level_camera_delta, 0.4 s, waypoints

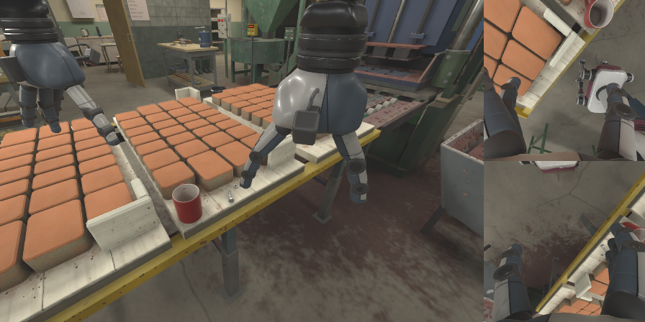R 83 183 219, 0 100 0, -94 0 33, 126, tips 0 -75 145, 23 74 147, 0 74 147, -23 74 147. L -306 170 349, 0 100 0, 94 0 -34, 126, tips 0 75 145, 23 -103 129, 0 -74 147, -23 -103 129. Camera 1284, 0 57 82, 100 0 0

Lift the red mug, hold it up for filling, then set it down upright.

R496520513508491508485t500513502i500490500m500490500r500490500 L521515516500514502477t500485500i500500500m500517500r500500500
